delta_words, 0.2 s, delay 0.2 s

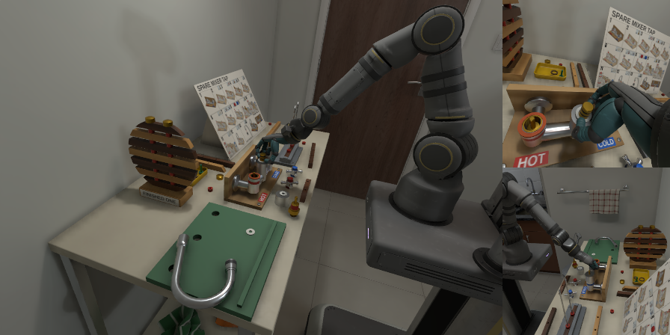R 59 400 759, -35 90 -24, -56 0 83, 13, tips 14 21 91, 15 56 92, 6 37 56. Base. Camera 493, 3 49 87, 100 -6 0

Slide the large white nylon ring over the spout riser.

R right 0 open 2t500498500i500502500m500500500 B500500500
